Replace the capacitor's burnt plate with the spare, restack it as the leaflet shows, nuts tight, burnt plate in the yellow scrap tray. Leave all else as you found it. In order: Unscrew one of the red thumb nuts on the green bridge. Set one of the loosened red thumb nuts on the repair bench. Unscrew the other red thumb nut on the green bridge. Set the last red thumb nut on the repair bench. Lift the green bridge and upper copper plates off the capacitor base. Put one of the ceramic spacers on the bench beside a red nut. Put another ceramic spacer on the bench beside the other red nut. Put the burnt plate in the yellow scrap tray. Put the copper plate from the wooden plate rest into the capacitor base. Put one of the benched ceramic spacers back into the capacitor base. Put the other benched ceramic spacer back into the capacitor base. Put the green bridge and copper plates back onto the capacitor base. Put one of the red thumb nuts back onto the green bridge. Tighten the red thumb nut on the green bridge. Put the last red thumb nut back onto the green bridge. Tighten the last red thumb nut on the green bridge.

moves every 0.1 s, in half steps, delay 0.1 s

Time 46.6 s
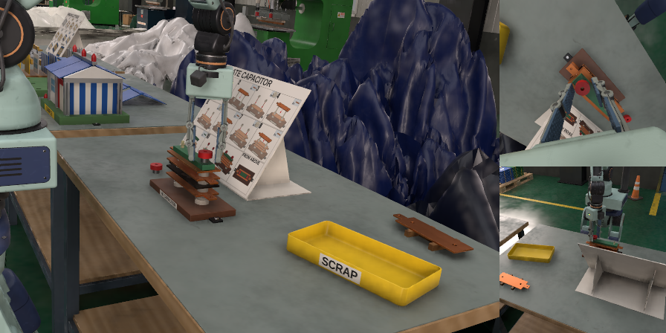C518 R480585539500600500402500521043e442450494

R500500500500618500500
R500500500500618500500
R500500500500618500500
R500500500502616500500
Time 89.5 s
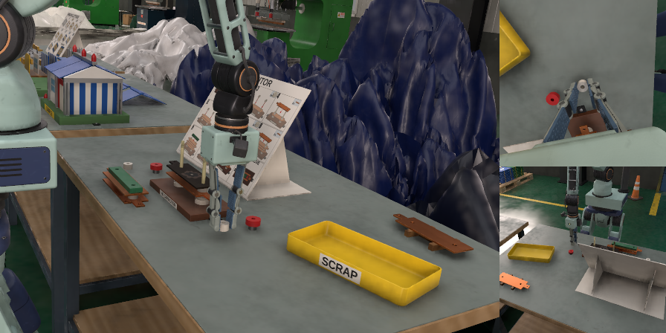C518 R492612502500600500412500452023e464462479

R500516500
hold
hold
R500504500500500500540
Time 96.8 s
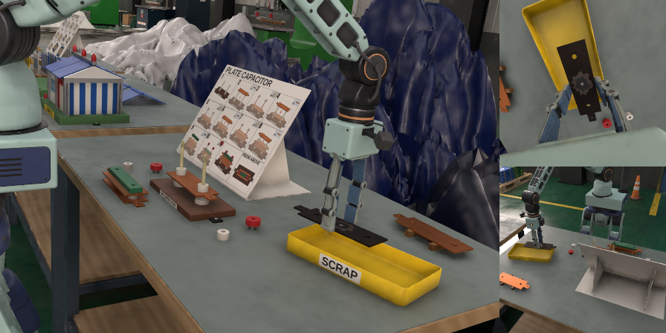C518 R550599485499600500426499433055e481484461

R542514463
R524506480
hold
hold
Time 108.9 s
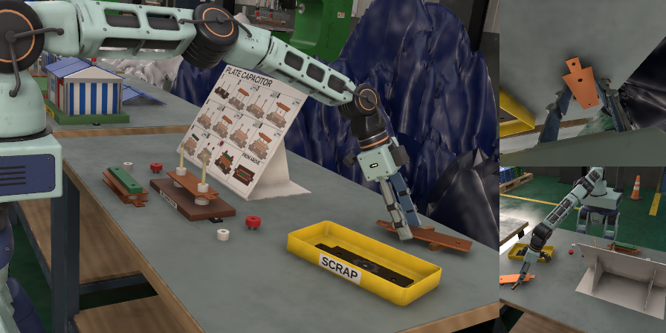C518 R591612522547586482552489585055e479523510

R500500500500500500490
R500496500500500500490
R500480500
R496458499
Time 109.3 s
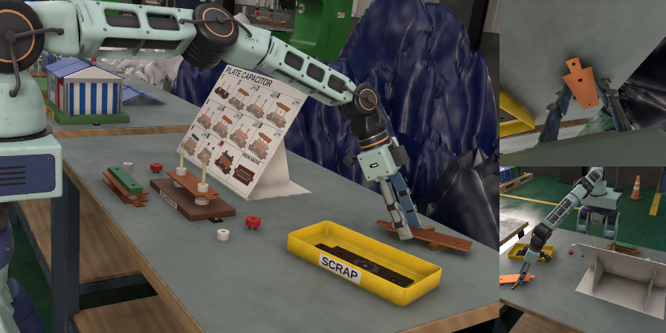C518 R591612522547586482552489585055e479522510

R475432500500502498500
R451420500498506499500
R421430498498510499500
R403452497498512500500
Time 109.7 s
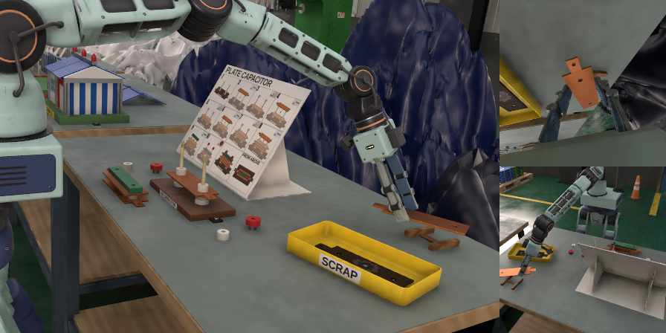C518 R584598522547586481554489583055e469503517

R391464500498512500500
R392466506498514500500
R392468512498514500500
R395470517498514500500
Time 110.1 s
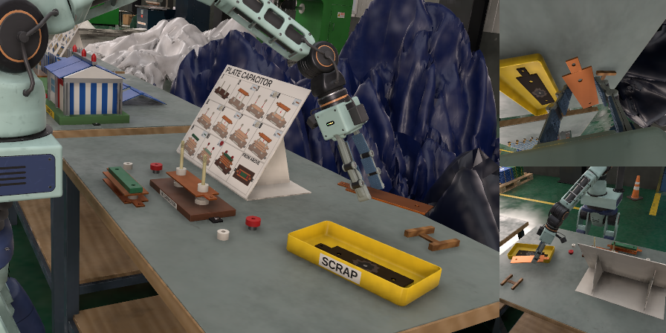C518 R561591522545586477561489578055e450487526

R394472522498514500500
R392474528498514500500
R393476534498514500500e406484529
R398478539498514500500e410492526
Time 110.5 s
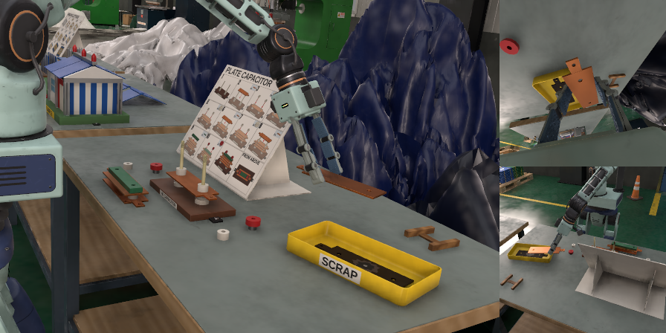C518 R537585527543586473569489572055e430481532

R400480545498512500500e413494521
R399482549498512500500
R401482551500514500500
R400484553500514500500
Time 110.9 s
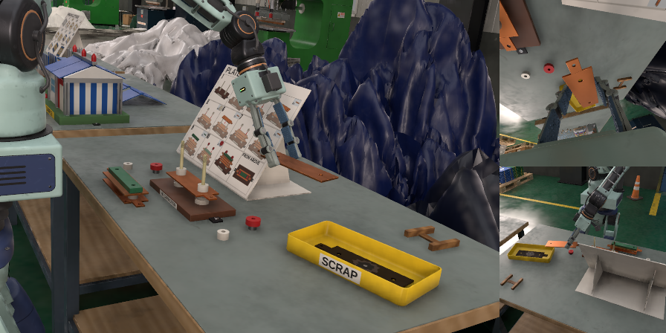C518 R516581536539586469575490565055e412479535

R400482553498512499500
R402484553498512499500
R402484553500512500500
R400484553500512500500
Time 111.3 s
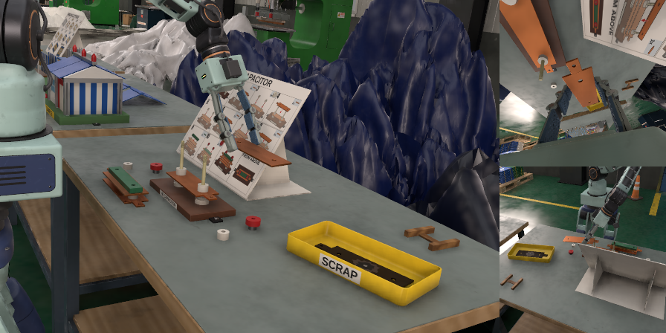C518 R494578547536586465581489558055e397479535

R403482550498512500500
R409486549498512500500
R420498544500510500500
R438514532500508500500
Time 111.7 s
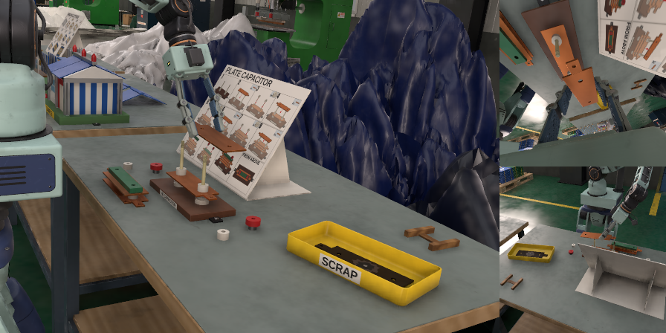C518 R473575558533586462586489550055e386481534

R460528520
R484532510
R497520503
hold
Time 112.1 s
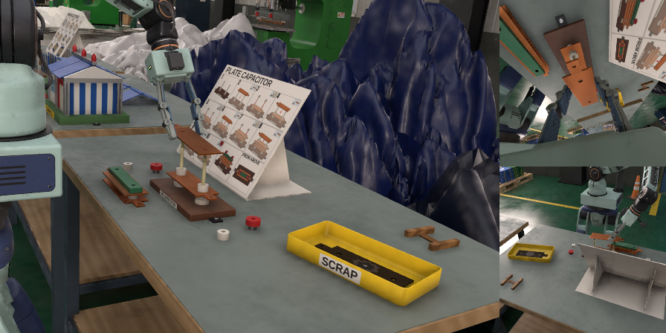C518 R466581561532586461587490548055e384485535

hold
hold
R500500500493502496500
R500500500488502493500
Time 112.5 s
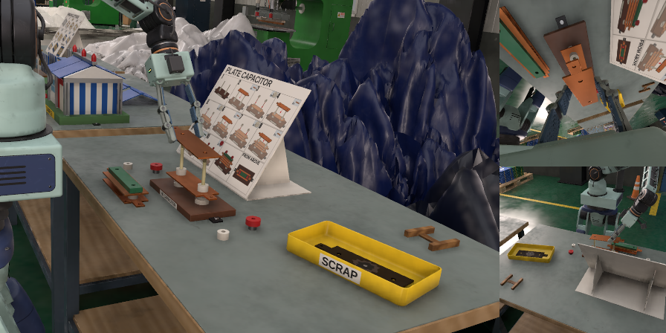C518 R466581561532585459587490548055e384486536

R500500502487502491500
R502500500490502492500
R500500498493500496500e494522508
hold
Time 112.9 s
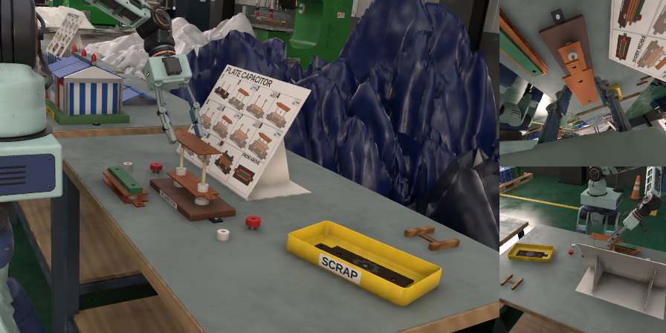C518 R466582561536581453587489547055e383491538

R500498500
hold
hold
hold
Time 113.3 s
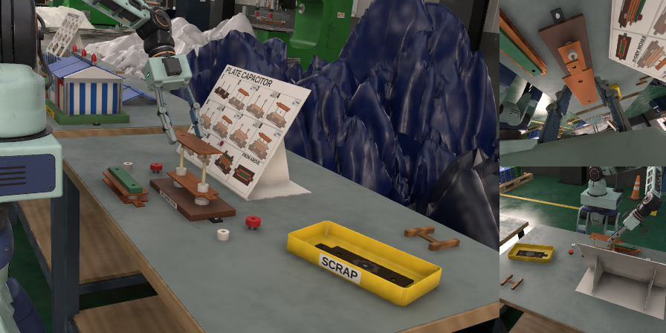C518 R467582561536581453587489548055e383492538

R500500500
R500504498
R500508498498502500500
R500510500
R500510502
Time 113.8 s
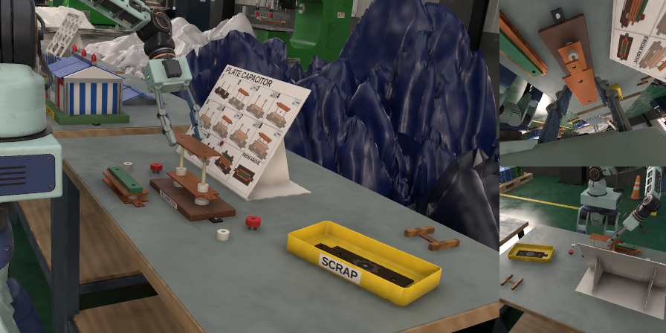C518 R467584561535580452588489547055e383493539

R500510500
hold
hold
hold
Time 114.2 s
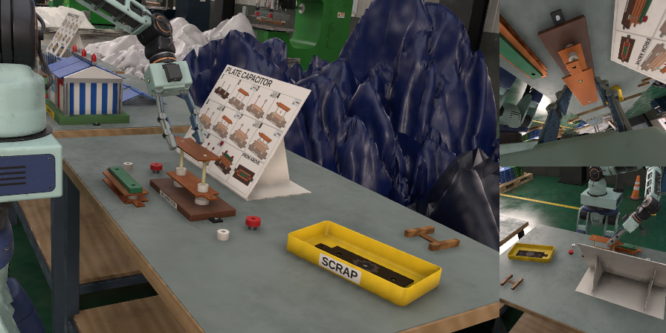C518 R467585561535581452588489547055e384494539

R500520500
R500542498
R500560498
R500576498
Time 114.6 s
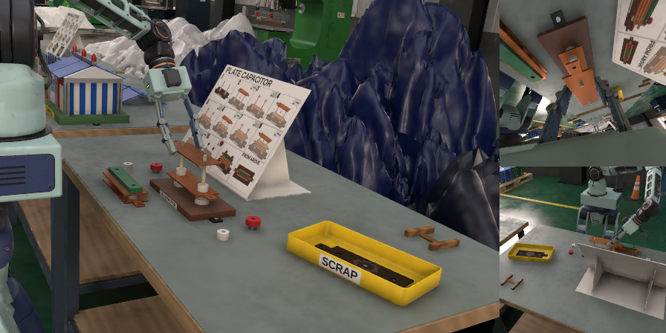C518 R466591561536580452587489547055e384497541

R501570498
R500532498
R500512498
R500506498502500500500
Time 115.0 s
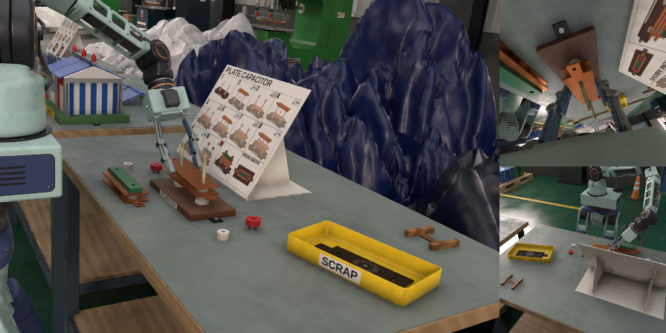C518 R467601561536580452587489547055e385503542

hold
hold
R501502498500500502511
hold
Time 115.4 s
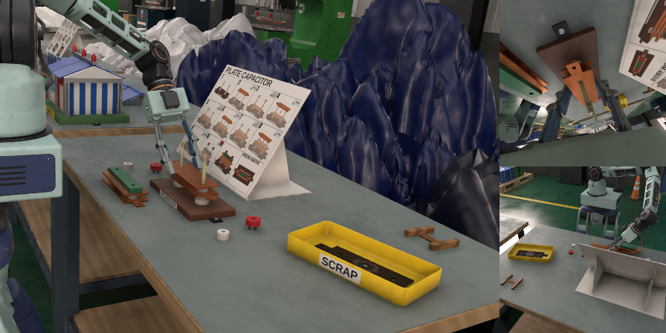C518 R467601561536580452587489547059e385503542

hold
R499500502
R499496502
R499478502502500500500
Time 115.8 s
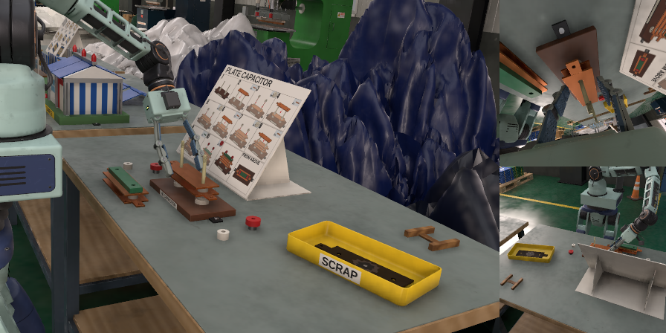C518 R467601561536580452587489547066e385503542

R494460508504500501500
R474454527510498508500
R456462546515498513500
R439488562521498518500e495466487
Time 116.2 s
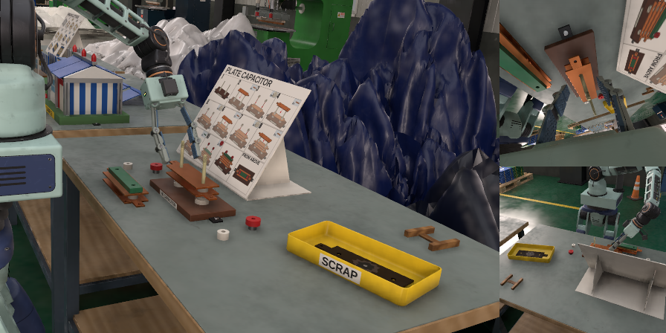C518 R461592567532585459587490548066e384494539

R429516571526498521500
R422530579528498522500
R423532580528498522500
R423532580530498523500
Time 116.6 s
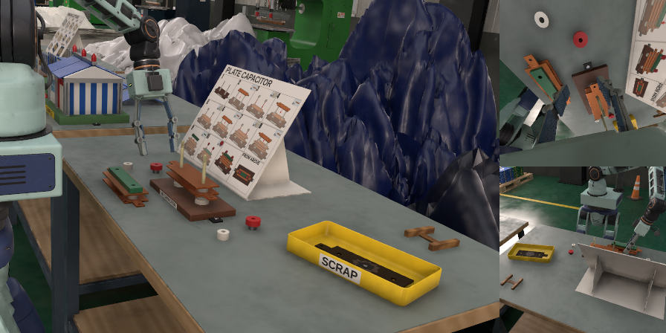C518 R445597582518595476588495547066e384490538

R422532579530498523500
R431528570528500520500
R439526564525500519500
R459530543517500512500e507508504
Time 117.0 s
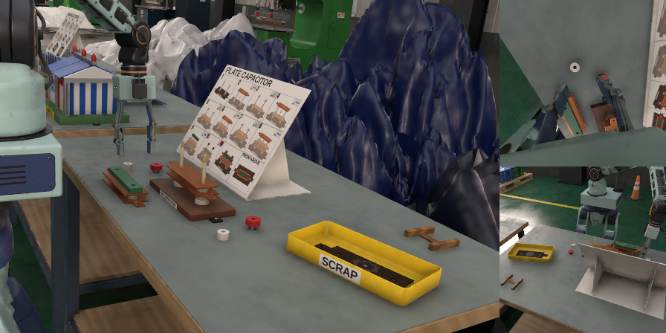C518 R430604598503600496588499547066e387488538

R480532521510500506500e504516507
R492524508e501512506
R500508502502500501500
hold
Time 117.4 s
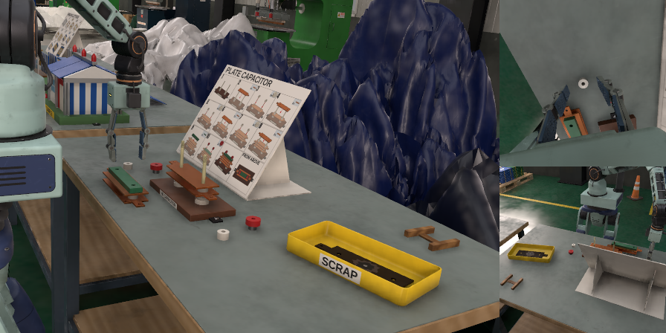C518 R427608600501600500588500547066e387490539

hold
R500510500500500500476
R500520500
R502524500
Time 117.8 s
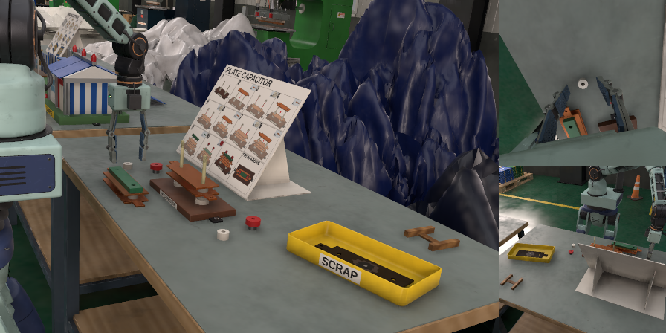C518 R427610600500600500588500547056e387491539

R502522500
R500512500
R500504500
hold
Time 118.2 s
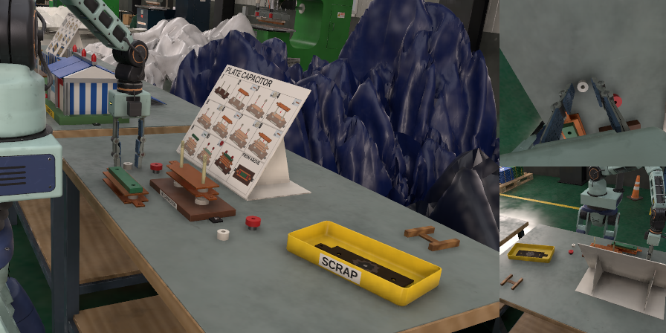C518 R427613600500600500588500547042e388493540

hold
R500500500500500500460
R500500500500500500460
R500500500500500500460
hold
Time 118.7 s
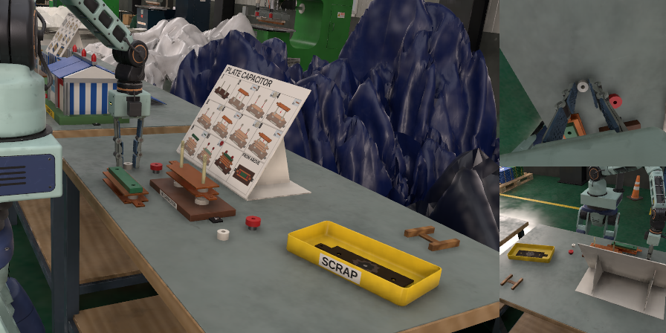C518 R427613600500600500588500547023e388493540

hold
hold
R502488500
R502468500
